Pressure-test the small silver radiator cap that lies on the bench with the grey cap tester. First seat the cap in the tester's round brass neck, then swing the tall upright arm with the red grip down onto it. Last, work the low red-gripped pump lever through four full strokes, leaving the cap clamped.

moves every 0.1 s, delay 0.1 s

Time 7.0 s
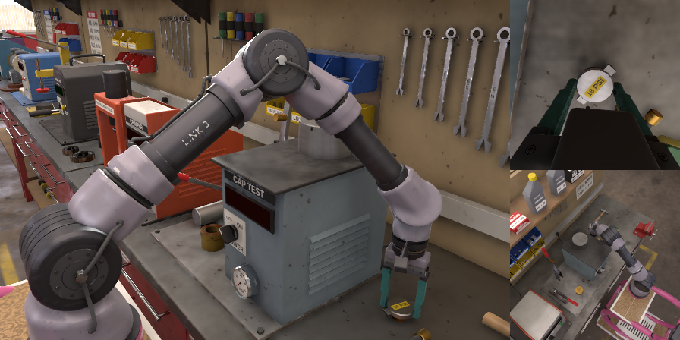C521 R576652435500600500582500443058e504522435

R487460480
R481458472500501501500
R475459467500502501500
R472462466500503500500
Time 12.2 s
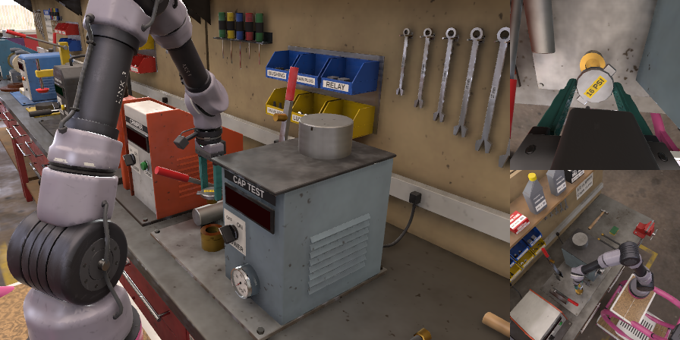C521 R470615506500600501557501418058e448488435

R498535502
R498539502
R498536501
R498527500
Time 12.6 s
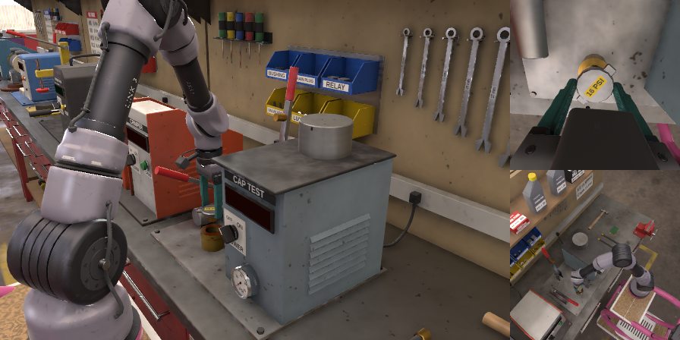C521 R470630507500600500557500418058e452493443

R499518499
R500513499
R500509499
R499506499
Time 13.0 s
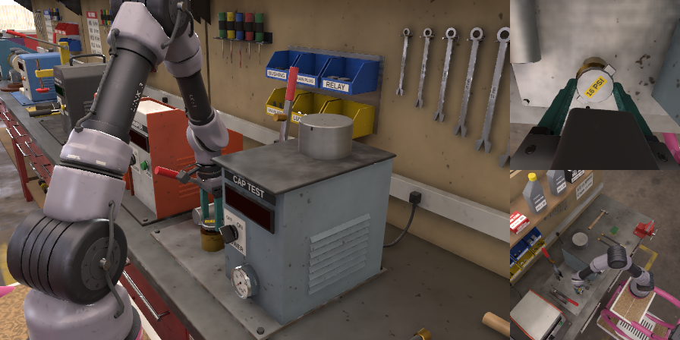C521 R470638507500600500557500418058e454497449

R499503499
hold
hold
R500499500500500500522
hold
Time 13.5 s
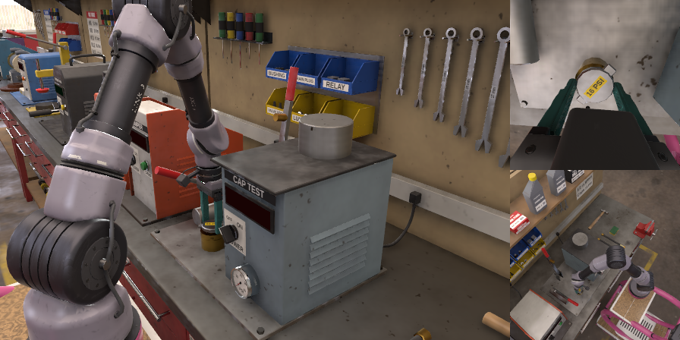C521 R470640507500600500557501418058e454498450

hold
R499499499
hold
hold
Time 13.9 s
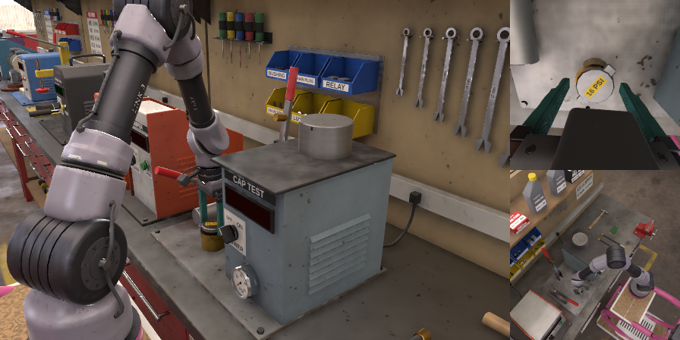C521 R470640507500600500557501418080e455498450

R501492500
R503480501
R509466505501500498500
R517457510504500494500
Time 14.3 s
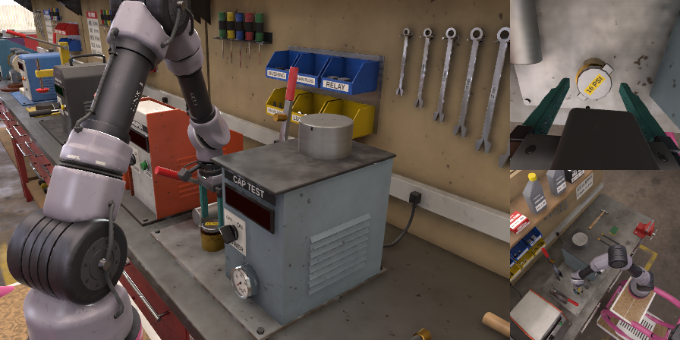C521 R471634507500600500557500418080e454497448

R523453514506499491500
R527454517507499489500
R530455519508500489500
R529455520508500489500
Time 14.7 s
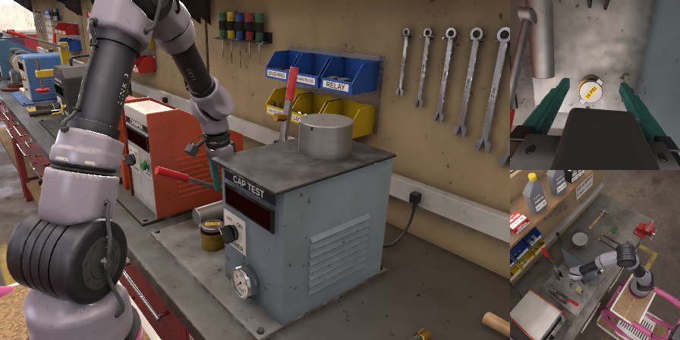C521 R482615514513599509558500418080e448490439

R530454521508500488480
R529455522508500488500
R528455522508500488500
R527454522509500488500
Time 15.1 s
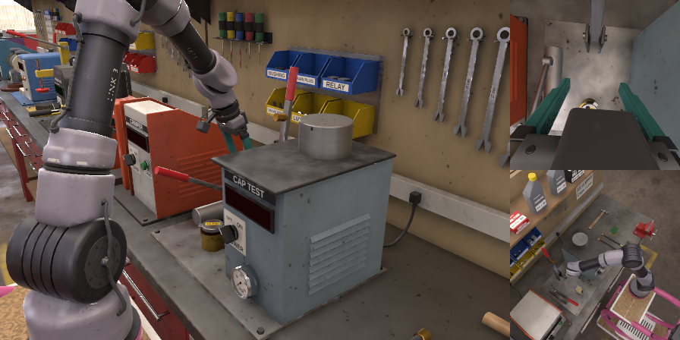C521 R496594524531593521558500418060e444486433

R526452522509499488500
R526453522508499489500
R526454523508500489500
R526454523509500488500
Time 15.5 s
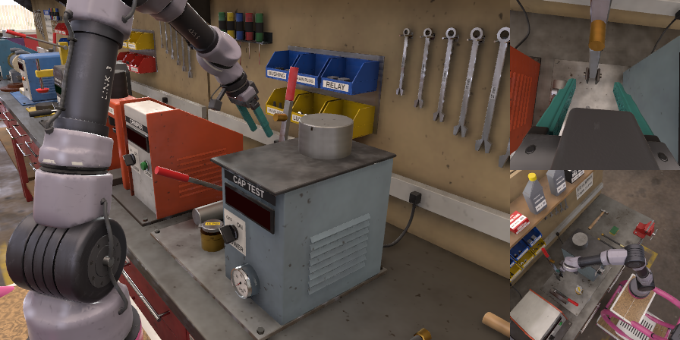C521 R506577532543585531558500419060e442485431

R528454523509500488500
R529455524509500488500
R529460523507500490500
R527466521505499492500
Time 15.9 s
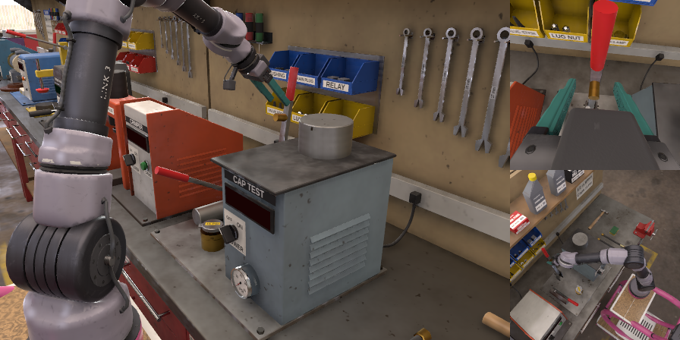C521 R519558542556572541558500419060e441485432

R524473517504500495500
R519479514502500498500
R514486511
R511491508
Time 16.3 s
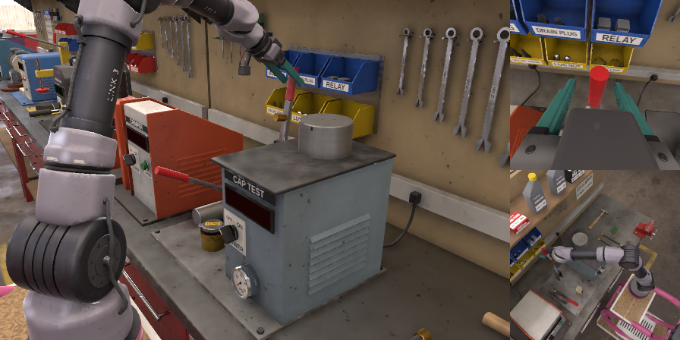C521 R528548549560567543558500419060e444488437

R505495505
hold
hold
R499498499
hold
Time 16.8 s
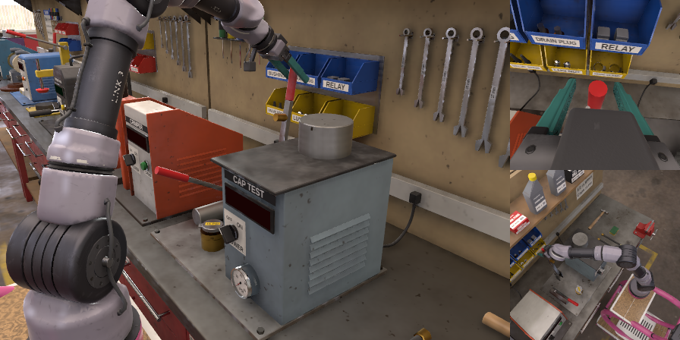C521 R531547551560567543559500419060e447489439

R499498499500500500476
R500499498
R500499498500501500460
R500499498500501500460
R499499499500500500476
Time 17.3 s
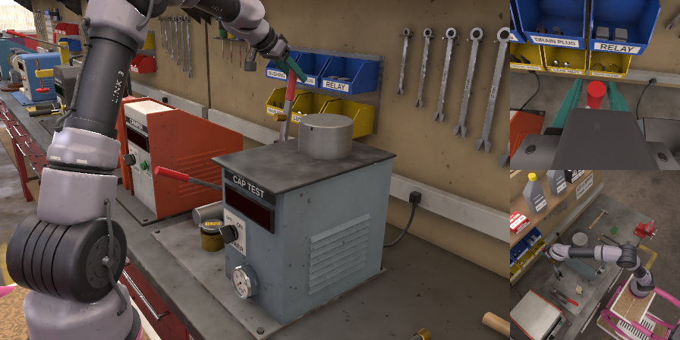C521 R531547550560567543558500419024e447489439

hold
R493498495
R483497488499500502500
R470497479497500505500
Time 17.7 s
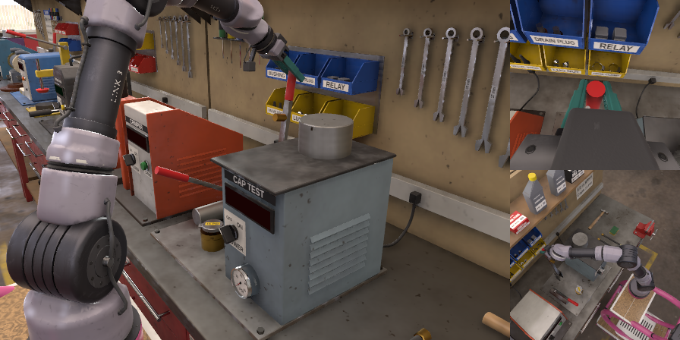C521 R530547549561567543558500419024e446489438

R460498471495500507500
R454501467494500508500
R452504465494500509500
R452508465493500509500
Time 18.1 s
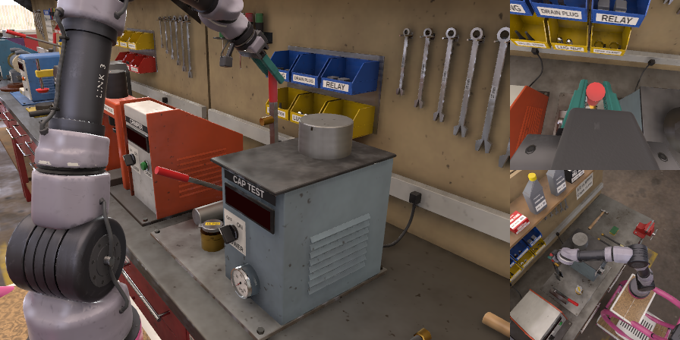C521 R513546538555574539558500419024e440483427

R453512466494500509500
R454516466493500510500
R455519467493501510500
R457523468493501510500
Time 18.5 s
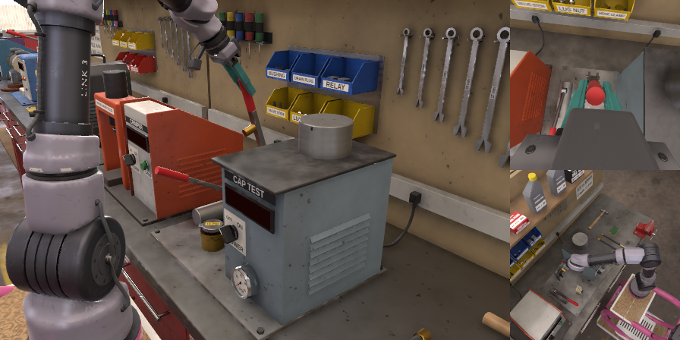C521 R492553523546583533558500419024e433478412

R457527468493500510500
R459530469493501510500
R461533470493501509500
R463536472494500510500
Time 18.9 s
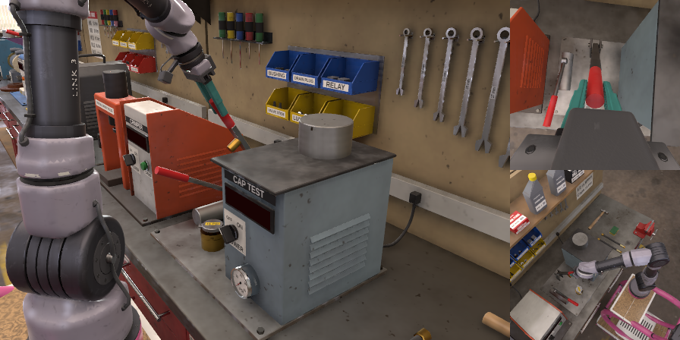C521 R476564512537589527558500419024e431477406

R465538474494499510500
R468540475493500510500
R470543477494500509500
R472546479494500509500
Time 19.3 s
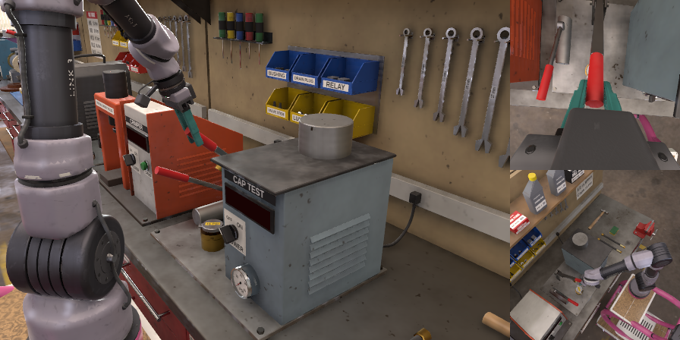C521 R460582500526595518558500418024e429477404

R475548480494500509500
R478549483494500509500
R481550485493500509500
R484552487494500509500
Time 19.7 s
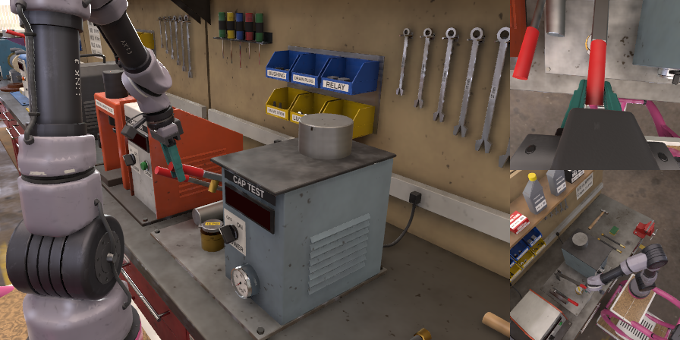C521 R451600494517598511558499418024e430478409

R487553489494500509500
R491551491495500508500
R495546494496500507500
R497539496496500506500
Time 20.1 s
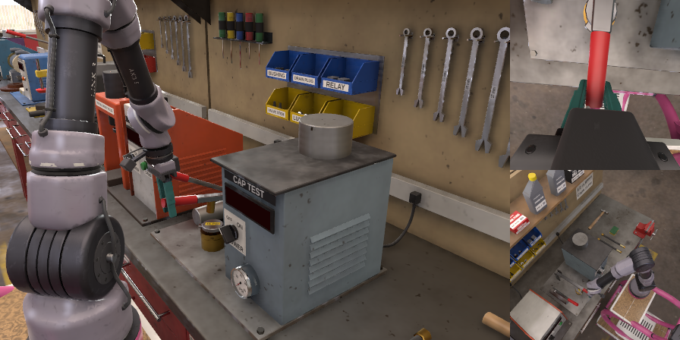C521 R445622490507600504558500418024e433482425

R500531498496499505500
R501523499498499504500
R502516500
R503509500
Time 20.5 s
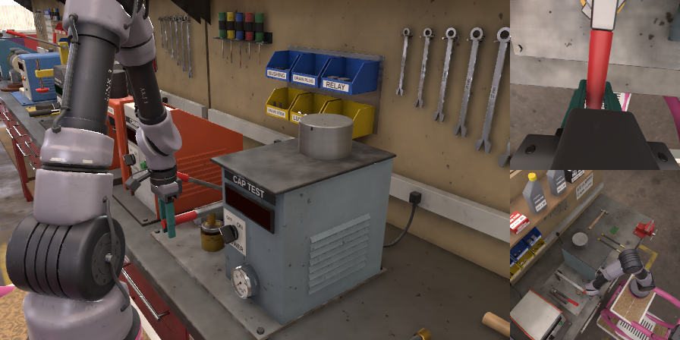C521 R444635489501600500558500418024e438488438

R503507500
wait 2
R503505500500500500540
R503504500500500500540
R503503500500500500540
R503502500500500500540
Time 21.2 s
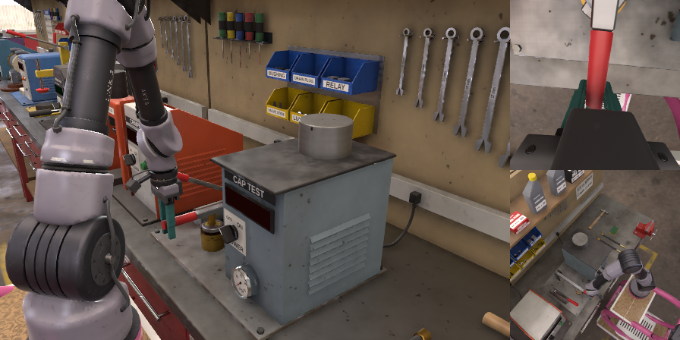C521 R444635489500600500558500418035e438488439

R501498501500500500529
hold
R500497501
R500495501
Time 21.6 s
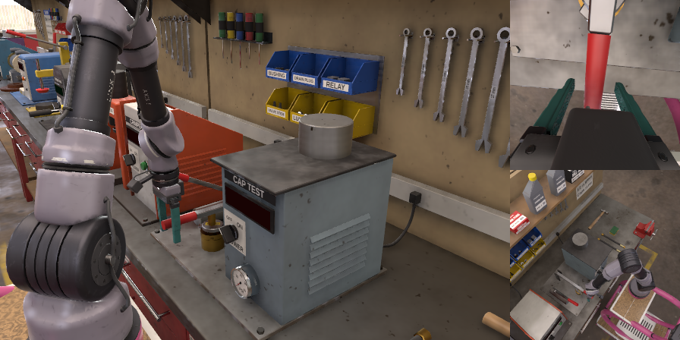C521 R445635489500600500558500418064e439488439

R501484501499500501500
R503472504498500503500
R507462510497500504500
R512457517496500505500
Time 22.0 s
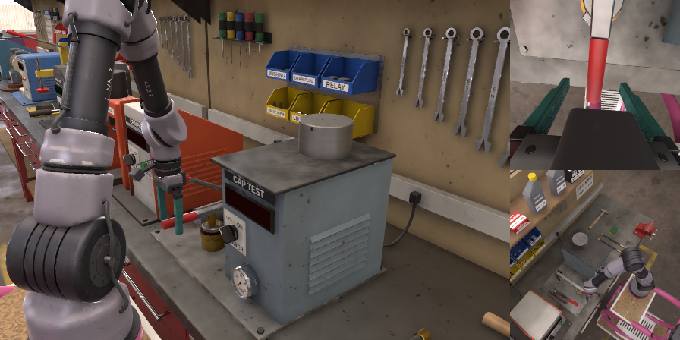C521 R446627490497600498558500418080e439486435

R513456524496500506500
R512458530496500506500
R508461534496500505500
R503464538496500505500
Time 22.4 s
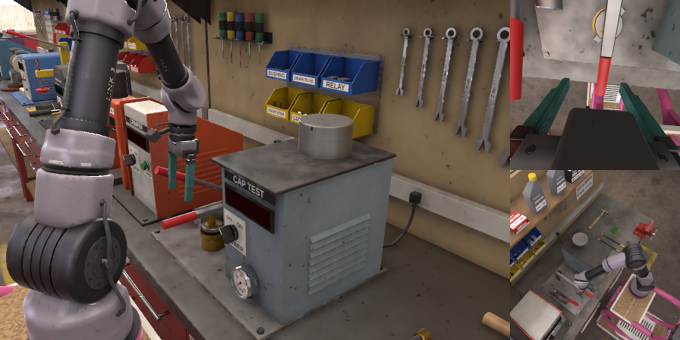C521 R452607503489599492558500418080e443486432

R495471542496499505500
R487481544496500506500
R478501539496500506500
R474520531496500505474
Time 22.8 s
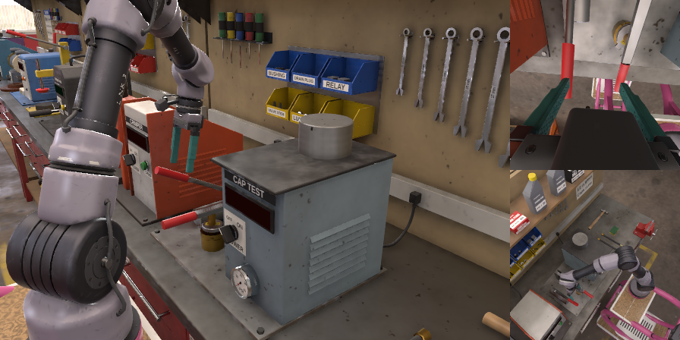C521 R449599519481597487558500418080e445490441

R476529518497500504500
R482528507498500503500
R489521500499500503500
R494514498
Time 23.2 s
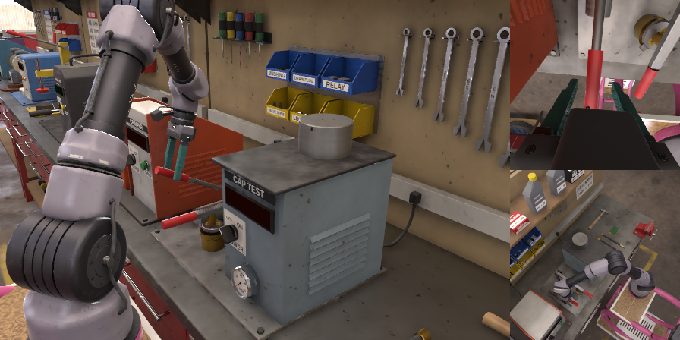C521 R441610526476596482558499419054e447499453

R497507497
hold
hold
R500499499500500500460
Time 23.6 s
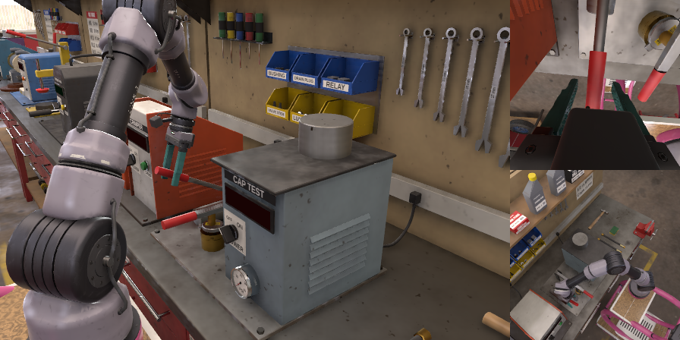C521 R440613525475595482558500419054e448500455

R500499499500500500460
R499499499500500500460
hold
R499499499500500500460
R500499499500500500478
hold
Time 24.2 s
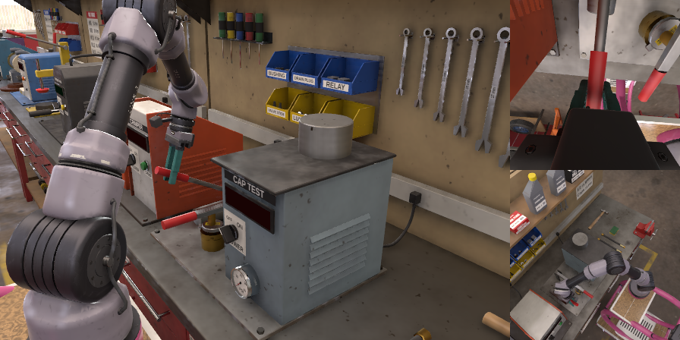C521 R439613525475595482558500419022e448500455

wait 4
R497510496503500496500
R494522494506500491500
R492534493509500487500
R493540493510499485500
R495544494510499485500
